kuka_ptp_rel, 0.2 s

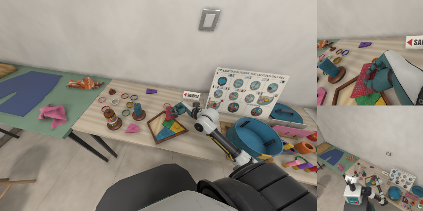R joints -14 42 125 47 -37 60, 450 -245 90, 28 76 -58, 94 -35 0, 5, tips 15 30 125, 16 57 126, 7 43 69, -10 41 62, -22 39 56. Torso joints 324. Base. Head -18 47. Camera 91 -30 621, 62 -21 -76, -31 -95 1

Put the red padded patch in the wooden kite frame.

PTP_REL {A1 3.29, A2 -1.09, A3 -0.33, A4 10.34, A5 -5.32, A6 -11.43}
GRIP(0.0)
